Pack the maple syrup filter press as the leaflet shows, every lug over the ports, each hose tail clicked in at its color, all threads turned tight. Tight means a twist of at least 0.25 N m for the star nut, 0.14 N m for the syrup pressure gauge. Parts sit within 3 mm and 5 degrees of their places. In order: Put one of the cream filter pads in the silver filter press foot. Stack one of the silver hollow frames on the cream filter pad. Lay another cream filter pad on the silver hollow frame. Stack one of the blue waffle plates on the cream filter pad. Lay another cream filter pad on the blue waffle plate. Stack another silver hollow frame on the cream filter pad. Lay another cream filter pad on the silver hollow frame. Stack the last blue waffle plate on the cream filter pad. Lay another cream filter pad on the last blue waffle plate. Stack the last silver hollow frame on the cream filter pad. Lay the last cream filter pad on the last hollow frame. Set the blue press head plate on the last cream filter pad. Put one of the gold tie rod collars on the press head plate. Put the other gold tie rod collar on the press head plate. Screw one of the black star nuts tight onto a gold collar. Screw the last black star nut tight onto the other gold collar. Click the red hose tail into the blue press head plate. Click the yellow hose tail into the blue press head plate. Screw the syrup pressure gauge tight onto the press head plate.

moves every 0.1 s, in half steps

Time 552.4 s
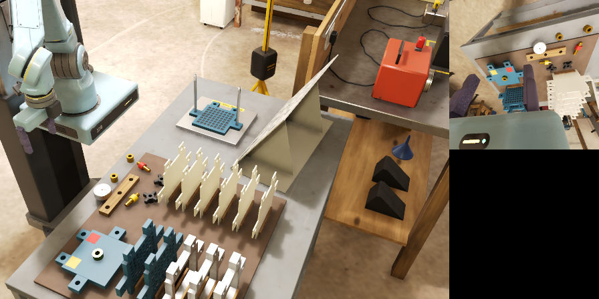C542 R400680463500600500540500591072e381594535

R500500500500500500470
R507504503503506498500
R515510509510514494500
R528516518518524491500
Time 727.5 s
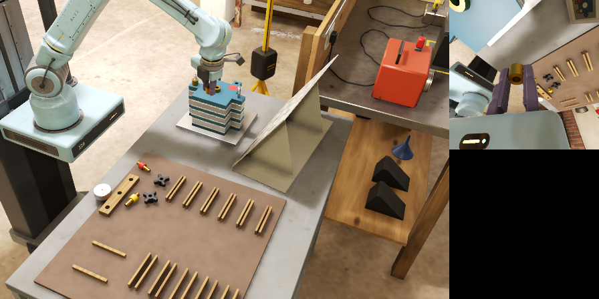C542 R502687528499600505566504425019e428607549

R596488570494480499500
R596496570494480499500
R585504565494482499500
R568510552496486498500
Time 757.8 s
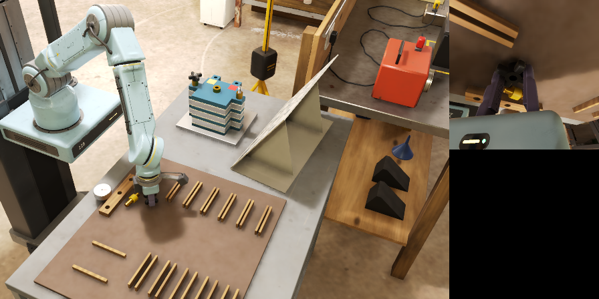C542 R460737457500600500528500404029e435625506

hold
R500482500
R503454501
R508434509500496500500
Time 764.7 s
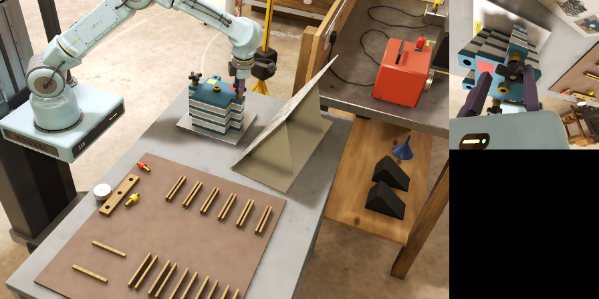C542 R523697544500600500519500402050e446625560

hold
R498502501500498500500
R492502498500486500500
R483500496500470500500
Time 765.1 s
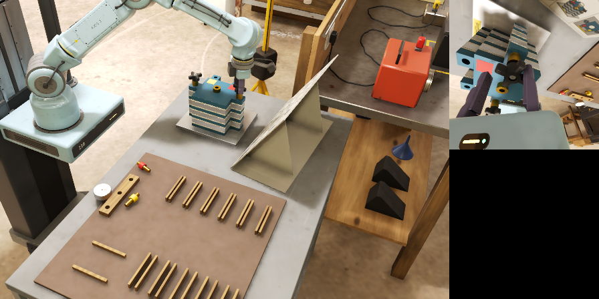C542 R522698543500600500523500403050e446624560

R471498506500462500500
R463500523500462500500
R476500541500464500500
R496500550500462500500
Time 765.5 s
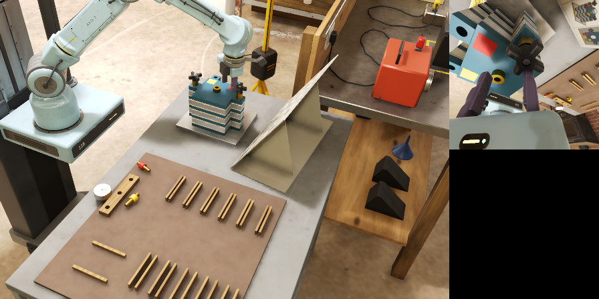C542 R516697548500600500550500413050e441619561

R521500541501462502500
R539500528501462502500
R548502501500464500500
R545502477500464500500
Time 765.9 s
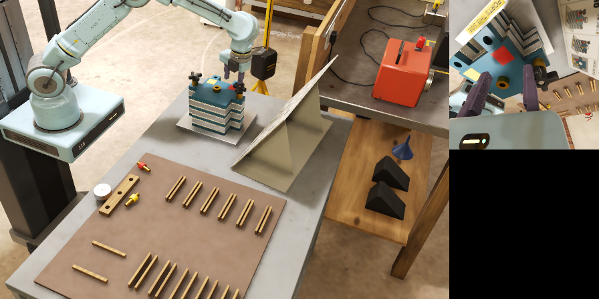C542 R523698553500600500573500431050e445624560

R527502457500462500500
R507502446499462498500
R479500452499464498500
R459500464500462500500
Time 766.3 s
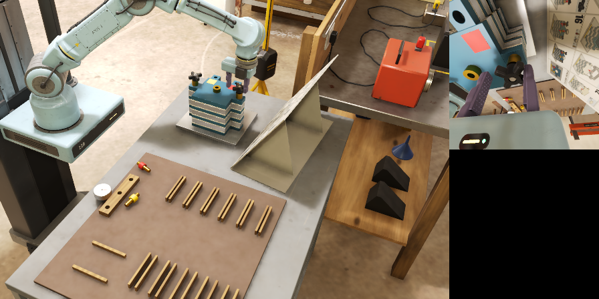C542 R525698544500600500589500455050e447625553

R450500491500462500500
R454500517500464500500
R469498538498464501500
R490500549498464501500
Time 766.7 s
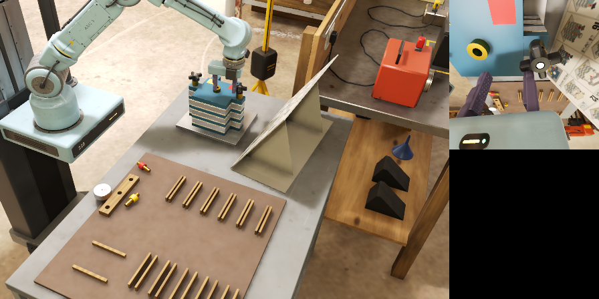C542 R516698546500600500598499482050e440617553

R517502546501462502500
R537500533501462502500
R549502507500464500500
R548502482500464500500
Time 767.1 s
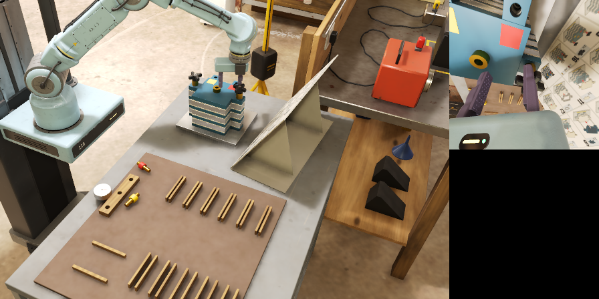C542 R522698552500600500599500510050e444622553

R534502460500462500500
R512502448500462500500
R485500450502464499500
R465500463500464500500
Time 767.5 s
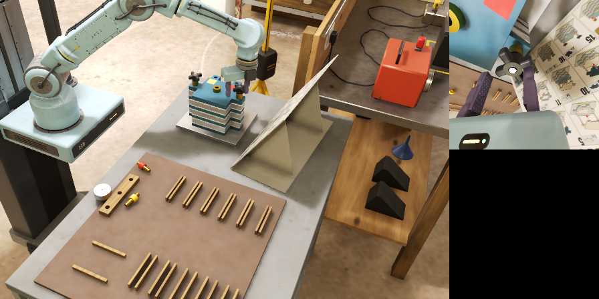C542 R525698543500600501592500539050e447625546

R452498487499462498500
R450498510500464500500
R466500533498464501500
R488502550498462501500
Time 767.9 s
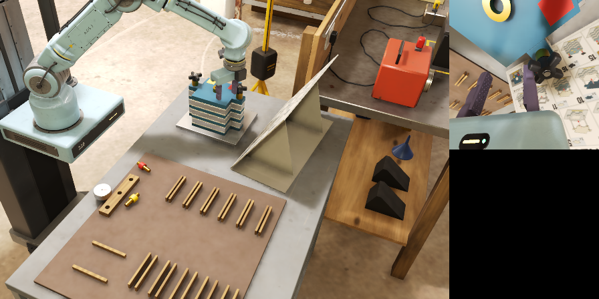C542 R516698544500600500578500563050e440617545

R515500550500462500500
R535500537500462500500
R549500514500464500500
R550502490500464500500
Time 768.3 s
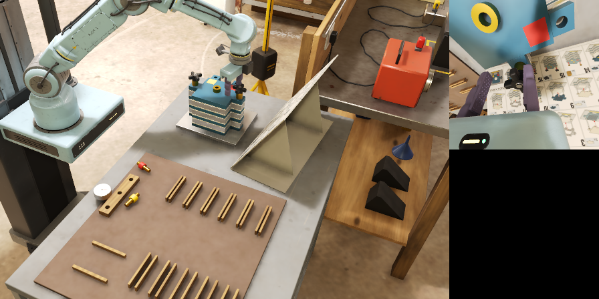C542 R522698551500600500557500582050e445622546

R539502464500462500500
R519502451500462500500
R492500453502464499500
R470500460500464500500
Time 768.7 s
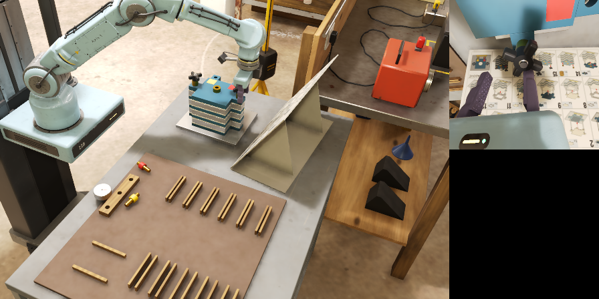C542 R526698543500600500530500595050e448626540

R457500480500464500500
R452500506500462500500
R463500532500462500500
R483500548500464500500
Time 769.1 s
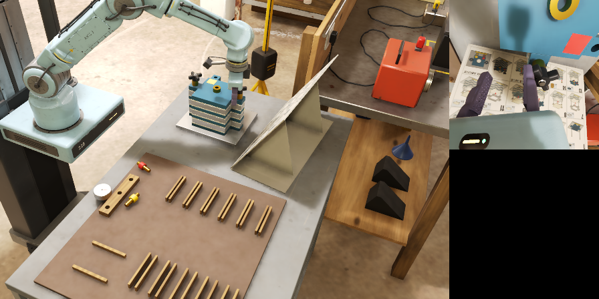C542 R518699543500600500502500600050e441619538

R511500548500464500500
R529500543500462500500
R526502524500462500500
R507502507500464500500
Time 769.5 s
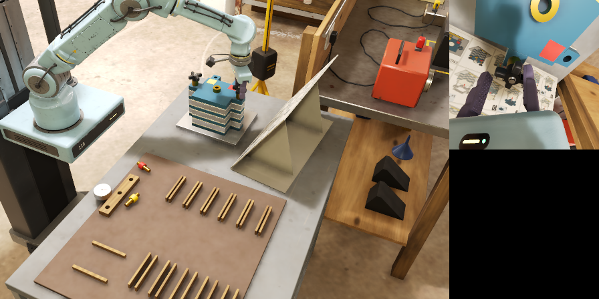C542 R521699551500600500473500596050e444622540

R496500498500478500500
R499498498
hold
hold
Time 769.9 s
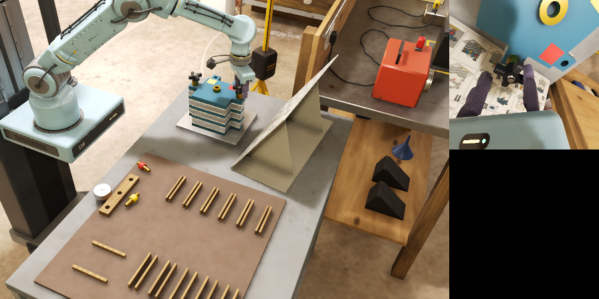C542 R521699551500600500464500593050e444622539

R500500500500500500460
R500500500500500500460
R500500500500500500460
R500500500500500500463
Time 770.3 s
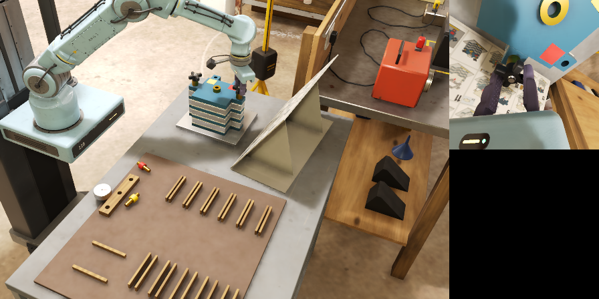C542 R521699551500600500464500593030e444622539

hold
hold
R500500504500502500500
R504500502500530500500e503502501
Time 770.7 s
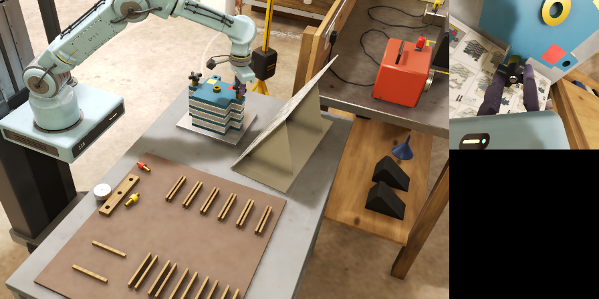C542 R521699550500600500465500593028e444622539

R508500502500570500500
R513500502500594500500
R513500499500598500500
R512500497500598500500
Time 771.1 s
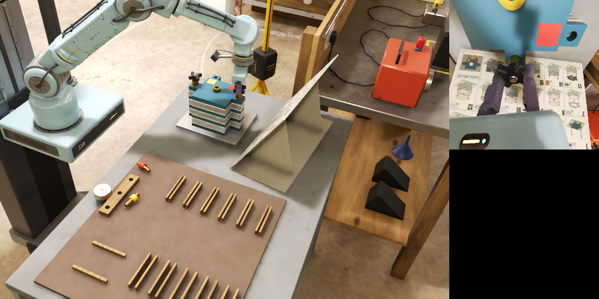C542 R523699551500600500527500596028e446623543

R511500495500598500500
R509500492500600500500
R508500490500598500500
R505500490500600500500
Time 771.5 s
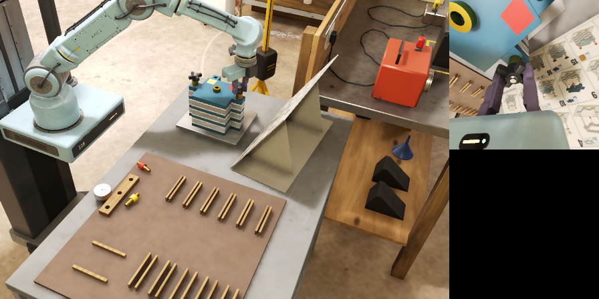C542 R525699549500600500585500553028e447625548

R504500488500600500500
R502500487500600500500
R500500488500598500500
R497500492500570500500
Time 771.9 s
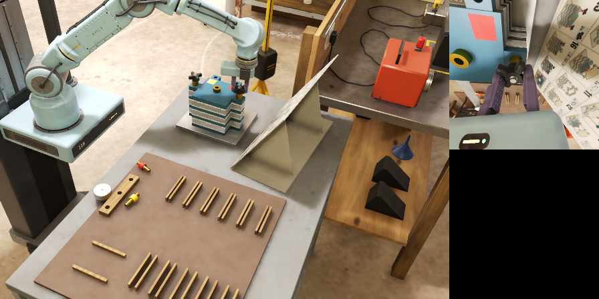C542 R526699546500600500598500480028e448625552

R498500497500530500500
R500500500
R500500500
hold
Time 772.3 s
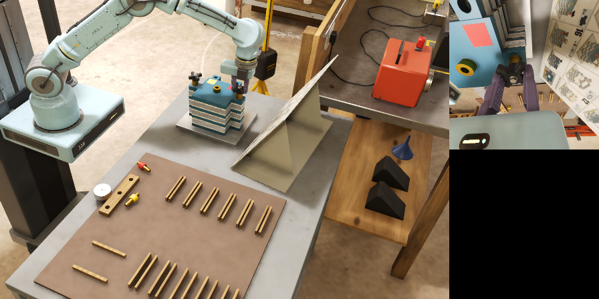C542 R526699546500600500595500469028e448625553

R499500498500518500500
R498500497500538500500
R498500497500534500500
R499500498500516500500
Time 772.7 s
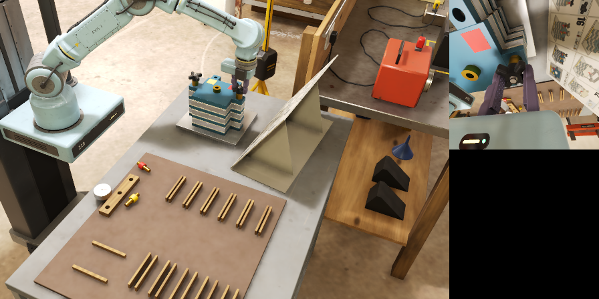C542 R525699546500600500588500453028e447625554

hold
hold
R500500500500504500510
R500500500500504500509
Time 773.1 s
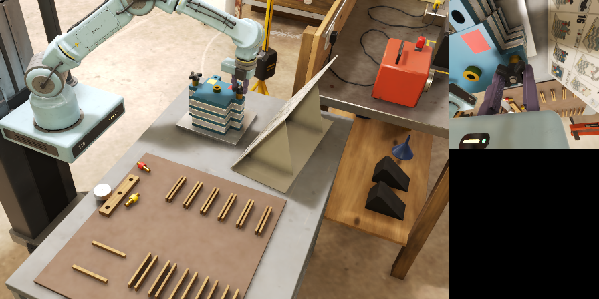C542 R526699545500600500587500451030e447625554

hold
hold
R500494500
R502476499
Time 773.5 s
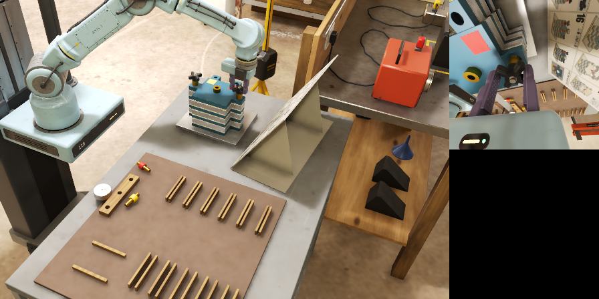C542 R526699545500600500587500450037e447625554

R502456492500498500500
R495448480501496502500
R483444466506492501500
R466442446511486503500
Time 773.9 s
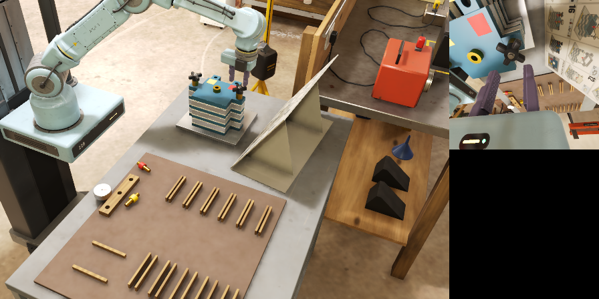C542 R524687541500600502588501453037e445622551

R449450430515478505500
R436470420520470506500
R430490421522466505500
R434508432522468505500
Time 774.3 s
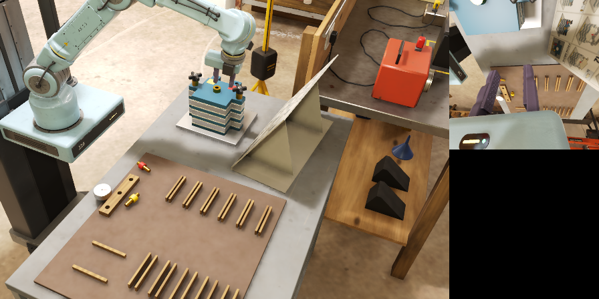C542 R511680525494599515596510473037e437615538

R439522444520470506500
R444532448519470504500
R443538451519470504500
R434548447523466507500
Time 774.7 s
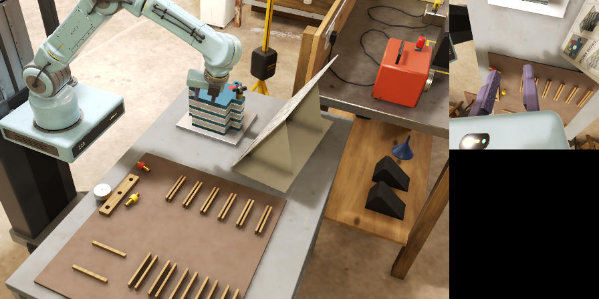C542 R498687513486595528599515498037e433613527

R427556444526462505500
R429558447525462503500
R439556458524466504500e498522440
R453550470518472503500e502524450
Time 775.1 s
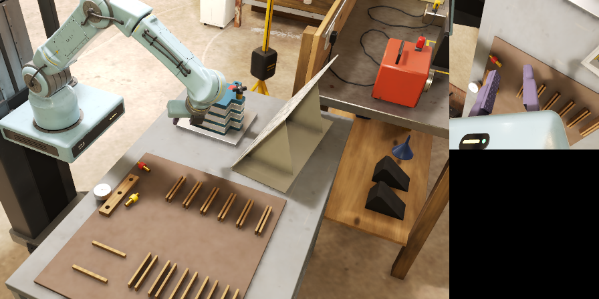C542 R483699502474588540595515528037e432617514

R457550473518472503500
R449560471523468502500
R438576465525464503500
R432584462527458502500
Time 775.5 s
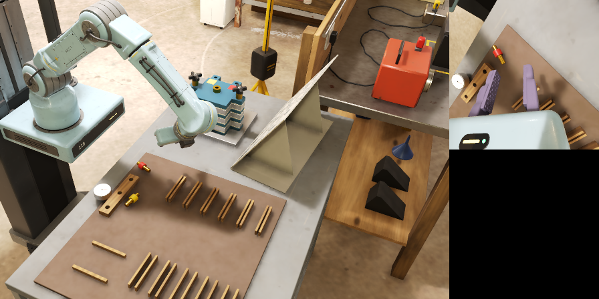C542 R472713495461580547584510553037e433625503

R436580465527458502500
R446566470521466503500
R463546478514478503500
R482522490507488500500
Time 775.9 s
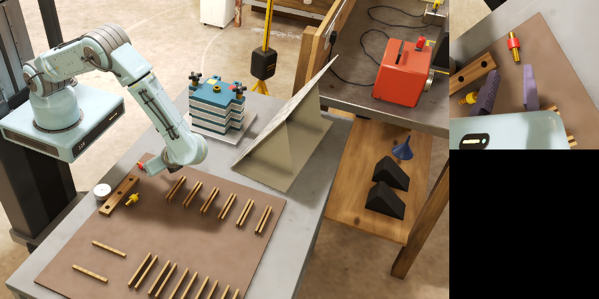C542 R460727488448571548568501573037e435635493

hold
hold
hold
R500500500500500500488
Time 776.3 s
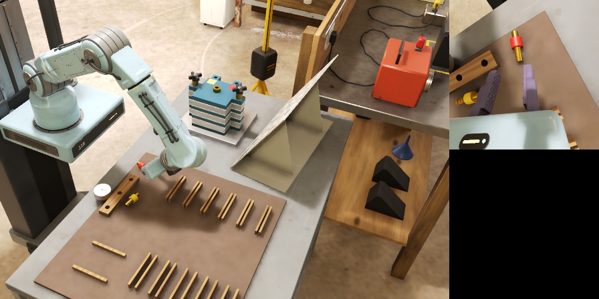C542 R459728488447571547567500574037e435635492

hold
hold
hold
R498504504
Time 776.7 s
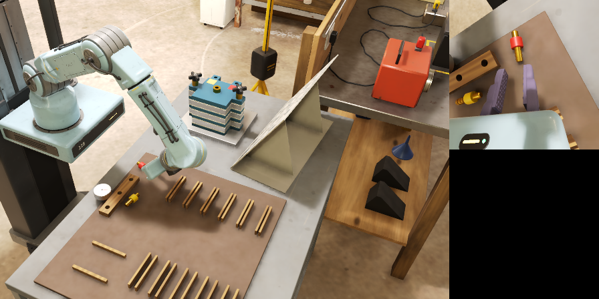C542 R459728488447571547567500575025e435635492

R489514512
R480524517500498500500
R478526518
R482522516500498500500
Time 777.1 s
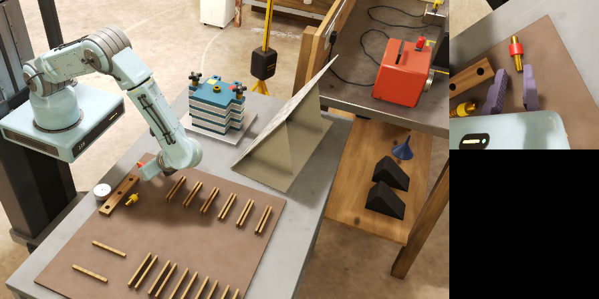C542 R456733491447571547566500575025e435635493

R485520514
R489516512
hold
hold
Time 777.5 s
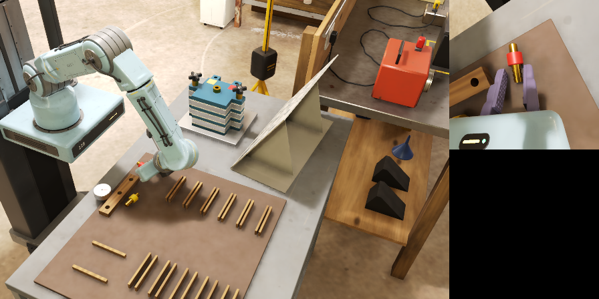C542 R453736493447571547566500575025e435636493

hold
R500500500498500501475
hold
hold
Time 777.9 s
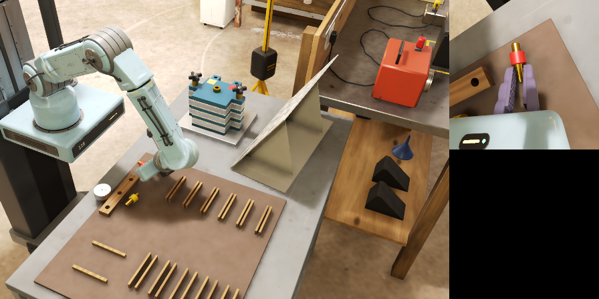C542 R453736493446571546566501575012e436636493

hold
hold
hold
R500492500
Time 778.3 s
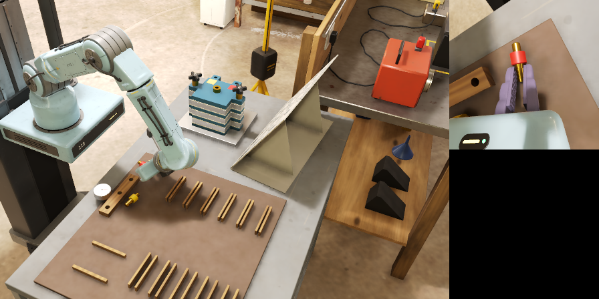C542 R453736493446571546566501575011e436636493

R503464501
R505440504498500497500
R512430511496498493500
R524428523494498490500
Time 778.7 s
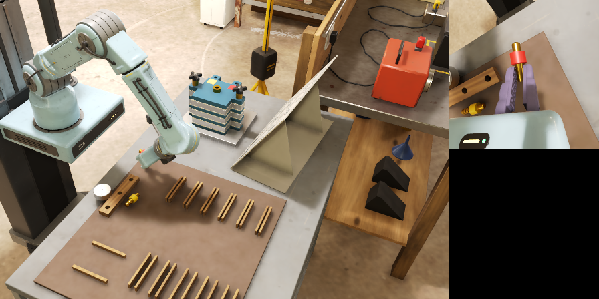C542 R455723495449574544565500576011e432627497

R536418534488498484500
R545410545483498480500
R555410555479498473500
R559422560477496470500
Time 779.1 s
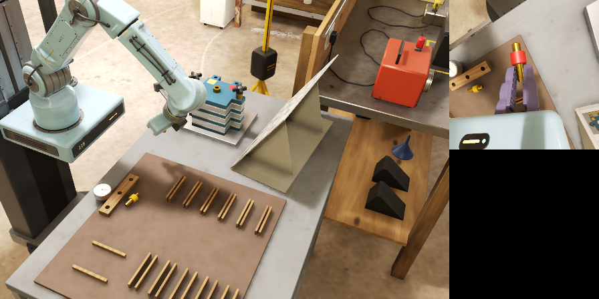C542 R466704506463587532564499577011e424613511

R556436559477496470500
R557450557476498473500
R554460553479498473500
R555464558477496470500
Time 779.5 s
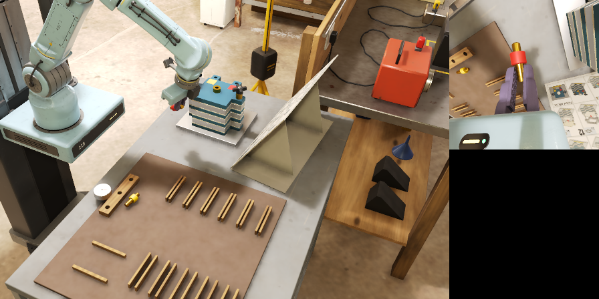C542 R478693518482597514562500579011e418604525

R561462568473496465500
R573460579470494460500
R575464583472492459500
R569472577475492459500
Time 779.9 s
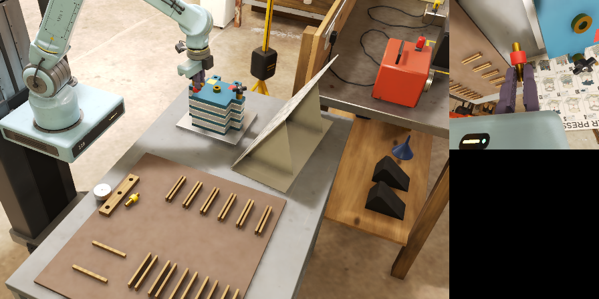C542 R494685536512599493557499582011e414599538

R556482564479494466500
R547490556483494473500
R557498566480490468500
R566506576477488463500
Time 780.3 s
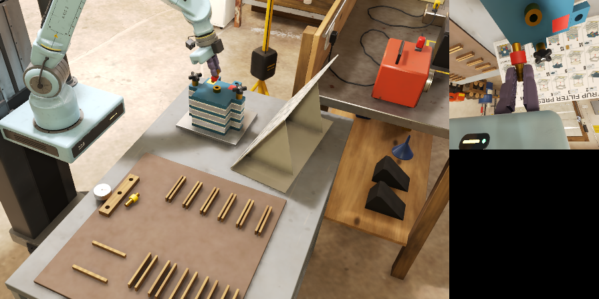C542 R506683550536591480552498586011e415599548

R570516582477488463500
R569524580478486462500
R563528571482486467500e533530579
R551528560483488473500e528532575
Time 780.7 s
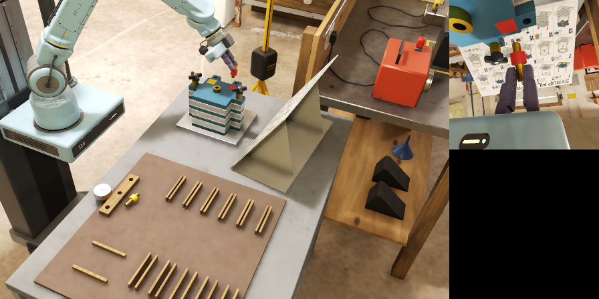C542 R520688567560575472543499591011e422604565

R530518533489494483500
R509508511
hold
hold
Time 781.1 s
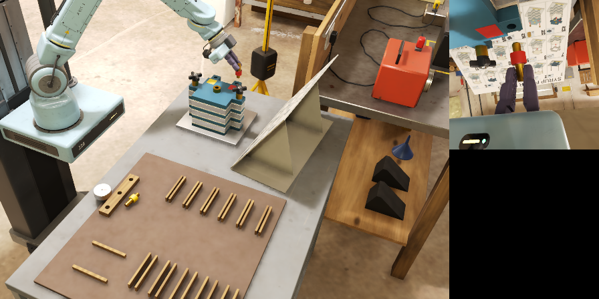C542 R523690569565571471541500591011e424607571

R497512499500500504500
R494522499503500505500
R498520497502500503500
R499514498
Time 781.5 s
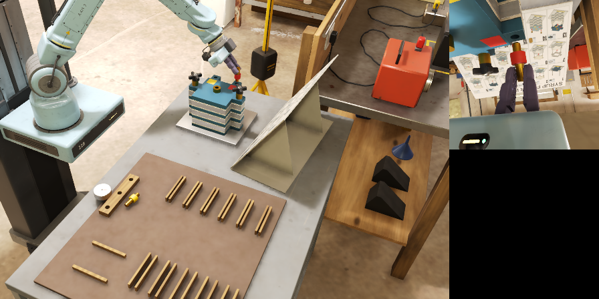C542 R522694569563573472541500591011e425608571

R500512500
R500512500
R498514501
R498516501
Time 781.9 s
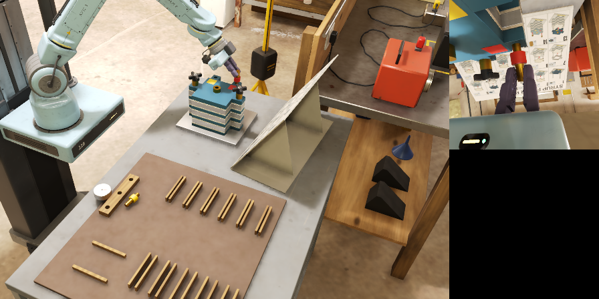C542 R522697569563573472541500591011e426609572

R500510500
hold
hold
hold
R500504500
